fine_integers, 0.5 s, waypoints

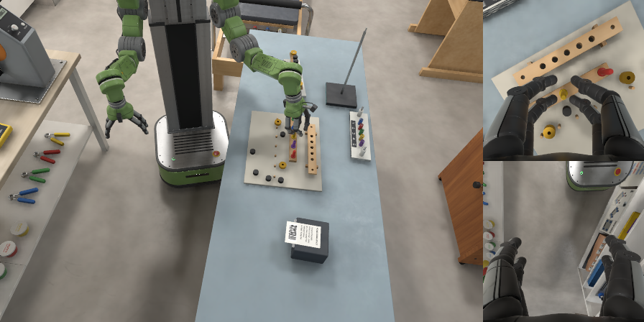R 422 -264 62, 0 0 -100, 0 100 0, 126, tips 18 -74 147, 18 74 147, -18 74 147, -18 -74 147. L 535 412 81, 25 24 -94, 69 -72 0, 20, tips 18 18 147, 18 -17 146, -18 -18 147, -18 18 147. Base. Camera 1382 -35 1143, -56 15 -82, 18 98 5
42236,-26356,6207,-9,-31411,-12,12610,1843,-7385,14667,1842,7367,14672,-1842,7367,14672,-1842,-7367,14672,53474,41207,8077,-27603,-11039,-4826,1967,1831,1818,14687,1842,-1749,14642,-1842,-1769,14675,-1842,1805,14683,0,0,0

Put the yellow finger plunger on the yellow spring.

42247,-26354,6205,-8,-31409,-20,12610,1843,-7381,14669,1842,7362,14675,-1842,7362,14675,-1842,-7362,14675,53490,41225,6180,-27589,-11039,-4861,1932,1831,1678,14690,1842,-1665,14647,-1842,-1622,14679,-1842,1664,14687,1,-3,0
